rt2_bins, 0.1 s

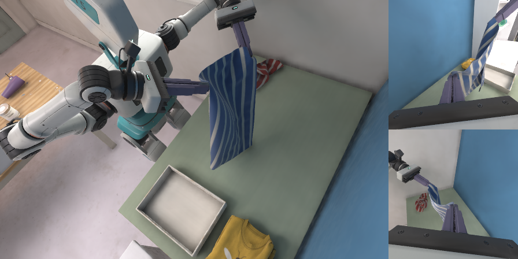R 481 -45 542, 45 69 -57, 84 -54 0, 2. L 475 204 439, 67 -58 -46, -66 -75 0, 2. Base. Camera 770 -321 1004, -43 30 -85, 80 57 -20

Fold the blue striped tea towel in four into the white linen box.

0 124 126 126 125 129 128 254 124 128 139 127 129 131 255 128 128 128
